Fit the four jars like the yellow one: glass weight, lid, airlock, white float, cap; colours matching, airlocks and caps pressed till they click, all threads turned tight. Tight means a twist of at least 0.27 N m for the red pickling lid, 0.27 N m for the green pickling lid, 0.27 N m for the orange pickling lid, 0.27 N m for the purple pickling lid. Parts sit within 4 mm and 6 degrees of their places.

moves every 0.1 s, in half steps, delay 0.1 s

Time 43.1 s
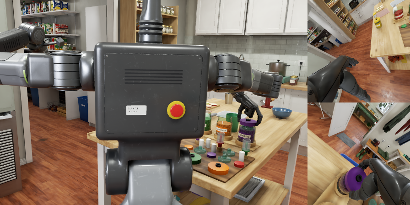C513 R621586552500600500581500441077t515500624i524592625m506592625r490543556l478542551e611531490 L393539514500600500488500401096t515512623i521394624m504394625r487393622l472396602e359515422

R500496500t499499500i500502500m500502500
R500494500500496500500t500496500i500504500m500505500
R500494500500462500500t500495500i500505500m501506500r500499502l501498503
R502496499500418500500t501497500m501503500r500498506l501498506
R501498498500390500500r500498504l500499504
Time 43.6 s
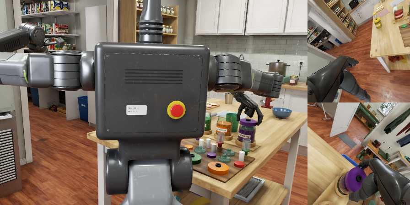C513 R621585553500600501586500449085t514496624i524596625m506597625r490543556l479541552e613531489 L393539515500600500488500401096t515512623i521394624m504394625r487393622l472396602e359515422

R499498496500382500500r500498506l500499502
R497498497500382500500r500499505l500500502
R498498499500384500500
R498498499500382500500l500500502
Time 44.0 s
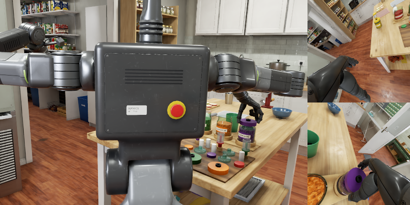C513 R621586553500600500596500527087t515496624i524598625m507598625r490540563l478539556e624527472 L393539514500600500488500401096t515512623i521394624m504394625r487393622l472396602e359515422

R498498499500384500500r500500501l500500502
R498498501501396502500
R498498501501410502500
R500498500501420502500
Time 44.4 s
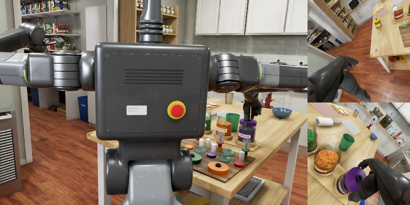C513 R621586552501600499547500588087t515496624i524598625m507598625r490540566l478539559e631520457 L393539514500600500488500401096t515512623i521394624m504394625r487393622l472396602e359515422

R501498502501426502500
R502496501502430501500
R500498500502430499500
R500498500500430500500
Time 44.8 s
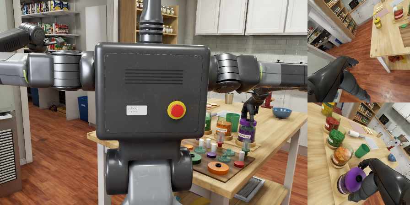C513 R621585552500600500489500599087t515496624i524598625m507598625r490540566l478539559e632519454 L393539514500600500488500401096t515512623i521394624m504394625r487393622l472396602e359515422

R498500501500426500500
R498498501500424500500
R496496499502434501500e489512542
R496496499502460501500
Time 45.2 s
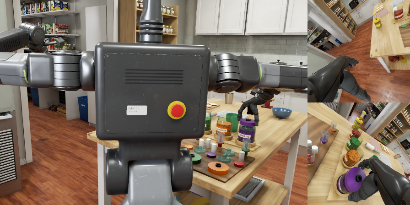C513 R621586552500600500441500581087t515496624i524598625m507598625r490540566l478539559e630522460 L393539514500600500488500401096t515512623i521394624m504394625r487393622l472396602e359515422

hold
hold
hold
Rt500505500i500495500m500495500
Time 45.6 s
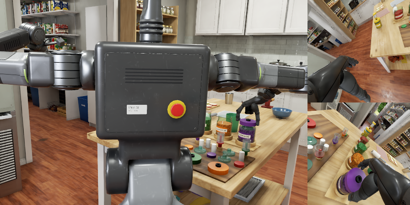C513 R621585552500600501433499574087t515496624i524598625m507598625r490540566l478539559e629522462 L393539514500600500488500401096t515512623i521394624m504394625r487393622l472396602e359515422

Rt500506500i500494500
Rt500506500i500494500m500495500
Rt500501500i500494500m500495500
Ri500494500m500495500
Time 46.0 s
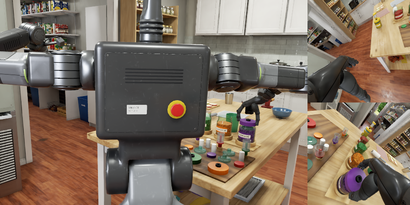C513 R621585552500600501433499574078t516500624i524592625m507593625r490540566l478539559e629522462 L393539514500600500488500401096t515512623i521394624m504394625r487393622l472396602e359515422

R498500501i500499500m500499500
R500506500t500518501i499493501m500494500r500500499
R500510500t501538497i499485500m500486498r500500497l501500498
R500514500t503554489i498475498m499477495
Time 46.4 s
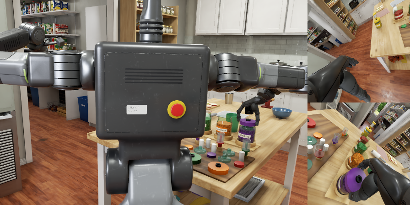C513 R621586552500600501433499574075t516500624i524590625m506591625r490540566l478539559e629522462 L393539514500600500488500401096t515512623i521394624m504394625r487393622l472396602e359515422

R498516501498500499500i498475498m499476496r500500497l501501497
R498518501t503552488i498474497m499476495r500500497
R499520502l500500498
R501522502r500500497l500500498
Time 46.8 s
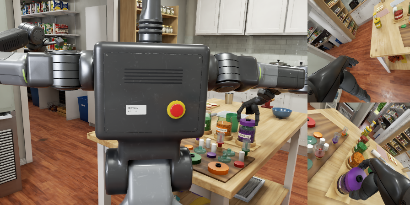C513 R621586552500600501433500574072t515503625i524589625m506590625r490540562l479540556e629522462 L393539514500600501488501401096t515512623i521394624m504394625r487393622l472396602e359515422

R501524502
R501524502498514501500r500501497l500501498
R501524502498550501500
R502526501498582499500r500501498l500501498
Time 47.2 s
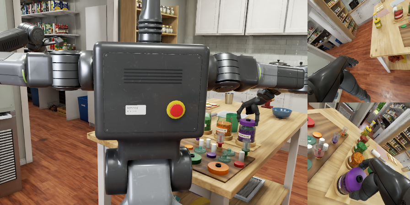C513 R621586552500600501439499579072t515502624i524588625m506589624r490541559l479541553e630521460 L393539513500600501488501401096t515512623i521394624m504394625r487393622l472396602e359515422

R504526499500588494500
R506526498501580487500r499501498l500501498
R507526496499580488500
R506526498498598499500
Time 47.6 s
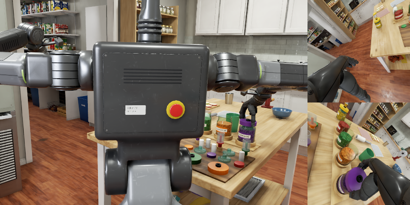C513 R621586552505600501487500599072t515502624i524588625m506590624r490541557l478542552e631519454 L392539513500600501488501401096t515512623i521394624m504394625r487393622l472396602e359515422

R504524501503620512500
R504524501505622511500
R504526501504612505500
R504526501498604501500
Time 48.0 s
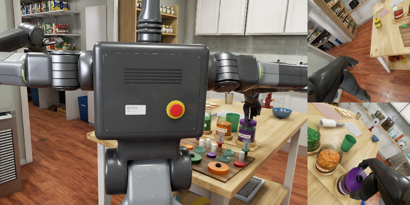C513 R621586553500600501558499581072t514503624i524589625m506590624r490542556l478542551e630521459 L393539514500600501488501401096t515512623i521394624m504394625r487393622l472396602e359515422

R504524499498600499500
R502524499498576499500
R501526498498550499500
R501526498496534501500
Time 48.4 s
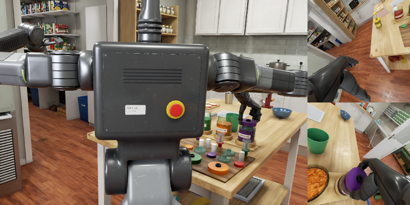C513 R621587553500600502597499525072t513503624i524589625m506590624r490542556l478542551e624528473 L393539514500600501488501401096t515512623i521394624m504394625r487393622l472396602e359515422

R501524498496528501500
R501524498498526501500
R501524496498528501500
R501524496496528501500
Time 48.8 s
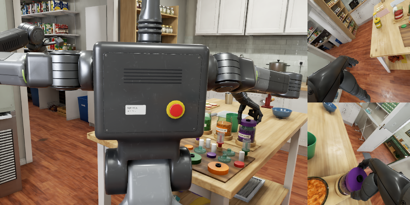C513 R621587553500600502600500508071t510503624i525589625m507591624r490542556l478542551e622529476 L393539514500600501488501401096t515512623i521394624m504394625r487393622l472396602e359515422

R501524496496528501500
R501524496496524501500
R501524496498518501500
R500524494498512501500
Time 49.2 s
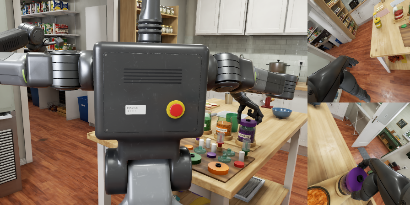C513 R621587553500600502600500491071t509504624i526589625m507591624r490542556l478542551e619531480 L393539514500600501488500401096t515512623i521394624m504394625r487393622l472396602e359515422

R500524494496510501500
R500522494496512501500
R500522494496512501500
R500524494496512501500
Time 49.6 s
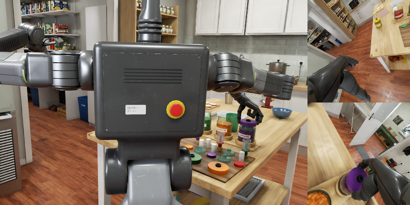C513 R621587553501600502599499484071t508504624i526589625m508591624r490542556l478542551e618532482 L393539514500600500488500401096t515512623i521394624m504394625r487393622l472396602e359515422

R500524494498512501500
R500522494498512501500
R500522494497512503500
R500524494497512503500
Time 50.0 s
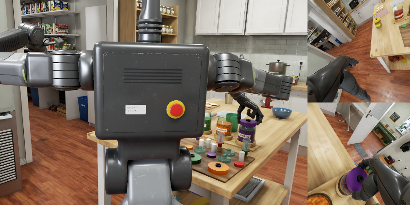C513 R621587553501600502598499478071t507504624i526588625m508591624r490542556l478542551e617532483 L393539514500600500488500401096t515512623i521394624m504394625r487393622l472396602e359515422

R500524494498512501500
R502500501500500500500
hold
R504504501
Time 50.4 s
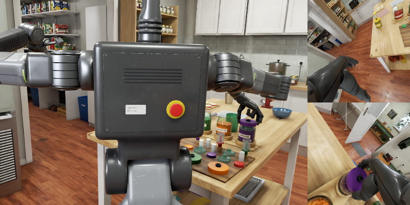C513 R621586553501600501597500477071t510503624i525589625m506591624r490542556l478542551e617532483 L393539514500600500488500401096t515512623i521394624m504394625r487393622l472396602e359515422

Rt507551489r500501500
hold
hold
Rt505552488i498475498m500476496 Li499500500m500504500
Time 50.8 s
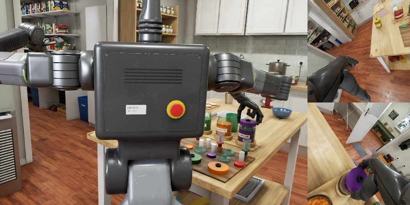C513 R621586553500600501597500476071t510503624i524589625m506591624r490542556l478542551e617532483 L393539514500600500488500401096t515512623i521394624m504394625r487393622l472396602e359515422

Li498500500m500524497r500516501l500505502
Li496500500m501551480r500543492l502529507
Rt504551489 Li495500500m502555456r502562465l506558491
Lm502535456r503549448l507559463
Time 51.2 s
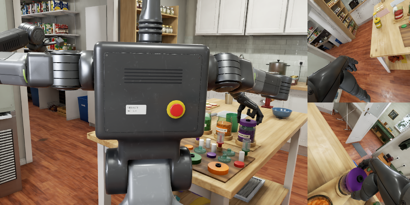C513 R621586553500600501597500475071t509503624i525589625m506591624r490543556l478542551e616532483 L393539514500600500488500401078t515512623i517394624m505444605r488438612l474427608e359515422

Lm501513473l505534455
Lr501504479l501508466
Lm500501495l500500489
Rt504544492i498479498m500479497 Lr500499495l501500495
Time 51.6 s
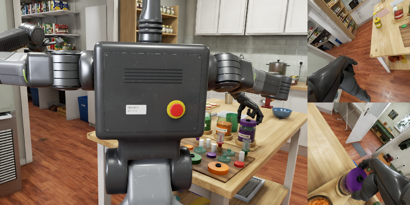C513 R622586554501600501597500475071t508503624i525588625m507591624r490543556l478542551e616532483 L393539514500600500488500401071t515512623i515396624m506457578r490461569l479462562e359515422

R502502499t501519500i499491500m500491500
Rt500499500i500501500m500500501 Lr500500498l500499498
R502500499t500499500i500501500m500501500
Rt500499500i500502500m500502500
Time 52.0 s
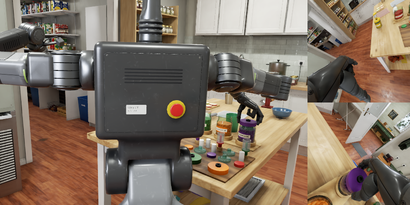C513 R622586553501600501597500475075t508501624i525589625m507592625r490543556l478542551e616532483 L393539514500600500488500401071t515512623i515396624m506456574r490460566l479461560e359515422

R500498500t500499500i500502500m500502500
R500496500t501497500i500504500m500504500
R500494500t504492500i499509500m500509500r500498503l500500503
R499492498t506493500r500498506l500499504
R497472497500494500500t505497501m500504500r500499505l501498506
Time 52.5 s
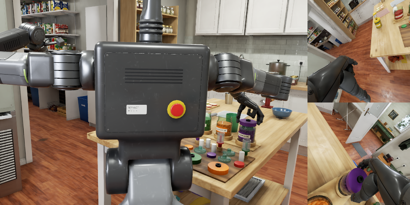C513 R622586554500600501597500476085t509496623i525595625m507597625r490542557l478542551e617532483 L393539514500600500488500401071t515512623i515396624m506456574r490460567l479461560e359515422

R491446496500488500500t503501501m499499500r500500503l501498503
R475428492500468500500t502502501r500500502l500499502
R457424487500446500500r500500502l500500502
R446434484500430500500t501501500r500500502
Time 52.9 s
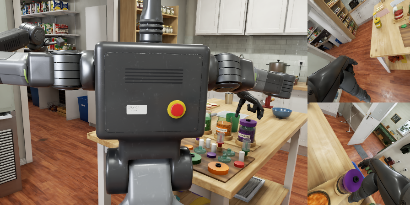C513 R618575553500600501600500491091t514493624i524600625m506600625r490541562l478540557e620527479 L393539514500600500488500401071t515512623i515396624m506456574r490460567l479461560e359515422

R441446483500426500500r500500502
R443454482498424501500r500500502
R444456484498424501500r500500502l500499501
R444458484499426502500
